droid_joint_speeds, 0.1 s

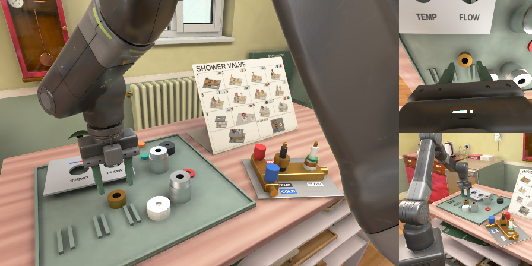R joints -59 49 77 0 54 28, 396 444 65, 0 0 -100, 52 -85 0, 52. Torso joints 491. Base. Camera -36 252 418, 89 1 -45, 3 -100 3

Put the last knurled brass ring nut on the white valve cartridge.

[0.00, 0.02, 0.01, 0.00, -0.03, 0.00, 0.52, 0.000, 0.000, 0.000, 0.00]
